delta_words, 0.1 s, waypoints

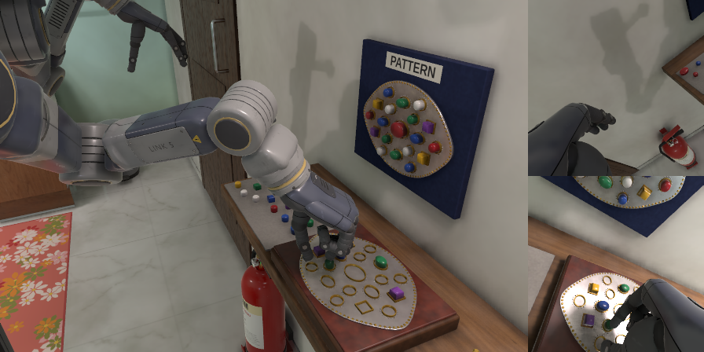R 69 368 452, -7 100 1, 100 7 3, 8, tips 15 29 125, 16 61 125, 6 44 73, -10 41 64, -21 39 59. L -252 192 925, 0 100 0, -93 0 -37, 96, tips 15 12 123, 21 -106 124, 4 -106 125, -13 -107 122, -28 -104 102. Base. Camera 424, -2 47 88, 100 4 0

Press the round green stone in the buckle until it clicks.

R left 2 down 19 near 1 tipaway 0 open 1t500500500i500503501m500500501r500500501l500500500 L right 1 B500500500
